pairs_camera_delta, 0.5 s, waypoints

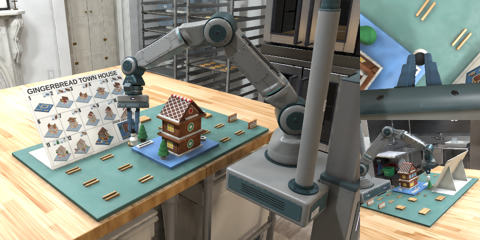R -171 29 1330, -1 100 3, -100 -1 2, 13. Base. Camera 1547, 0 -93 -37

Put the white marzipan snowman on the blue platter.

position x=+86 y=-38 z=+92 rotation rx=-0.1 ry=-12.6 rz=-5.0 grip=-2 | base forward=+0 left=+0 turn_left=+0.0
